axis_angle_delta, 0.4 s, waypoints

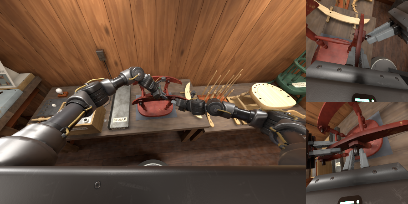R 560 -155 230, 63 43 -64, 8 -86 -50, 16. L 595 -89 250, 5 -64 -77, -100 -9 0, 12. Base. Camera 124 0 827, 59 0 -81, 0 -100 0

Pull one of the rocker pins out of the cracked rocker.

right position: -2.5 -0.3 0.0; rotation: -0.49 0.86 0.16 0.2; gripper: 0.0
left position: 0.3 0.1 0.0; rotation: 0.03 -0.76 0.65 0.6; gripper: 0.0
base: 0.0 0.0 0.0
